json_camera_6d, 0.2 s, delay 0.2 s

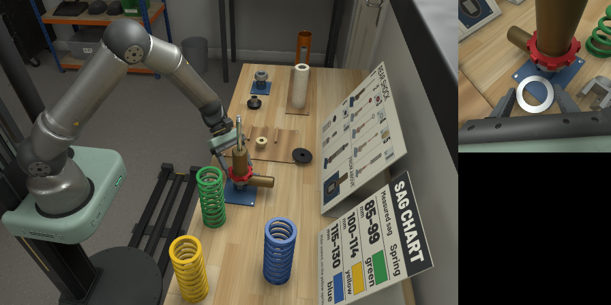R 31 51 1091, 42 91 7, -83 41 -38, 68. Camera 800, -4 -73 -68
{"arm": {"position": [0.031, 0.051, 1.091], "rotation": [0.376, -0.105, -0.921, -0.828, 0.409, -0.384], "gripper": 0.068}}

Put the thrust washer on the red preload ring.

{"arm": {"position": [0.033, 0.040, 1.092], "rotation": [0.378, -0.106, -0.920, -0.825, 0.411, -0.387], "gripper": 0.061}}
